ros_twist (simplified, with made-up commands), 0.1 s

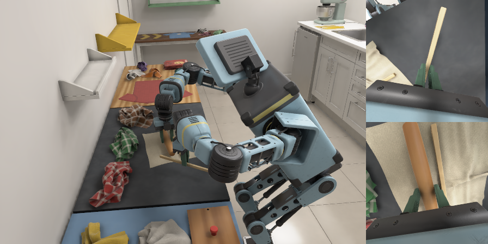R 543 -78 841, 0 -2 -100, -98 -18 0, 36. L 468 155 862, -1 0 -100, 55 83 -1, 9. Base. Camera 517 1195 1600, -4 -88 -46, -100 7 -4

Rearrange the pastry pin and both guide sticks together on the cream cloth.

right_twist: {linear: {x: -0.018, y: -0.003, z: -0.021}, angular: {x: 0.00, y: 0.00, z: 0.00}}
right_gripper: {position: 0.031}
left_twist: {linear: {x: -0.010, y: 0.001, z: 0.016}, angular: {x: 0.01, y: 0.02, z: -0.55}}
left_gripper: {position: 0.006}
cmd_vel: {linear: {x: 0.000, y: 0.000}, angular: {z: 0.00}}
